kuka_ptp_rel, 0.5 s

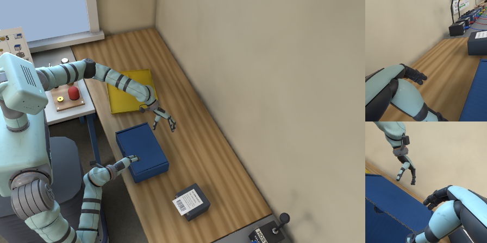R joints 18 32 -58 128 -10 -69 93, 386 -21 113, 46 36 -81, 84 13 53, 59, tips 13 3 105, 18 74 105, 3 74 105. L joints 55 48 -57 80 93 -39 27, 583 128 111, -8 -44 -90, -92 37 -10, 80, tips 13 7 104, 18 -86 105, 3 -86 106. Torso joints 279. Base. Camera 258 -706 1376, 27 54 -80, 95 -30 12

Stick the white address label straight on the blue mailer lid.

R: PTP_REL {A1 -7.59, A2 17.23, A3 8.02, A4 -1.69, A5 -23.98, A6 19.33, A7 13.12}
R: GRIP(40.6)
R: SET_thumb({thumb_x 0.1, thumb_y 7.4, thumb_z 0.0})
R: SET_index({index_x -0.1, index_y -7.8, index_z 0.0})
R: SET_middle({middle_x 0.0, middle_y -8.1, middle_z 0.1})
L: PTP_REL {A1 -0.27, A2 5.25, A3 0.03, A4 10.00, A5 -2.93, A6 -2.04, A7 -11.70}
L: GRIP(72.8)
L: SET_thumb({thumb_x -0.5, thumb_y -9.2, thumb_z 1.4})
L: SET_index({index_x 0.0, index_y 3.2, index_z 0.5})
L: SET_middle({middle_x 0.0, middle_y 2.3, middle_z 0.0})
